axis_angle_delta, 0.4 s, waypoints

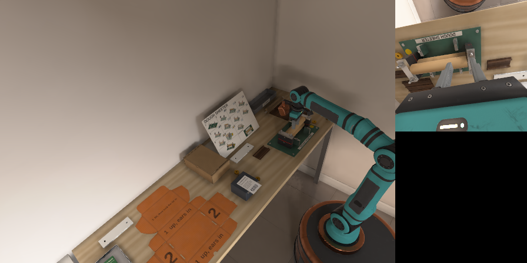R 441 -289 181, 0 0 -100, 27 96 0, 41. Base. Camera 349 1047 1269, 39 -66 -64, -90 -41 -13

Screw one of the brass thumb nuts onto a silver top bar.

position: -7.8 -14.2 -2.4; rotation: 0.00 -0.01 1.00 22.5
base: 0.0 0.0 0.0
